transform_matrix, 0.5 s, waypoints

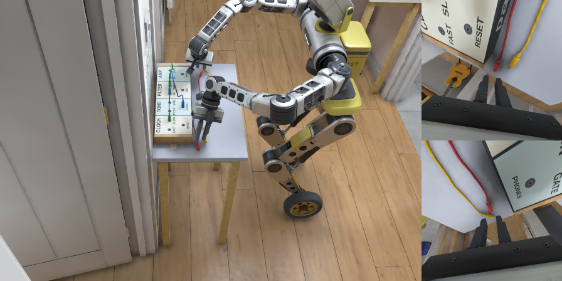R 517 -99 60, -12 -46 -88, 96 -27 1, 20. L 537 315 61, 24 48 -84, -95 -5 -30, 15. Base. Camera 636 1367 1293, -8 -64 -76, -100 6 6
right matrix: 0.241 0.963 -0.121 0.517 0.846 -0.269 -0.461 -0.099 -0.476 0.009 -0.879 0.060; gripper: 0.020
left matrix: 0.182 -0.953 0.241 0.537 -0.876 -0.046 0.481 0.315 -0.447 -0.299 -0.843 0.061; gripper: 0.015
base: 0.000 0.000 0.000

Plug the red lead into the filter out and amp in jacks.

right matrix: 0.233 0.963 -0.135 0.515 0.834 -0.269 -0.482 -0.102 -0.500 0.000 -0.866 0.021
left matrix: 0.129 -0.974 0.186 0.542 -0.866 -0.019 0.500 0.315 -0.484 -0.225 -0.846 0.019
